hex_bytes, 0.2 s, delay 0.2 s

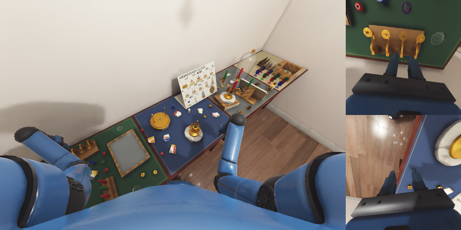R 345 735 345, 1 100 5, -90 -1 45, 41. L -680 715 246, 0 100 3, -83 1 -55, 28. Base. Head -1 54. Camera 1621, 0 81 58, 100 0 0

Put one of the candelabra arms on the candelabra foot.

8008008008008008009007F683B8178078007F7B28800800800800800
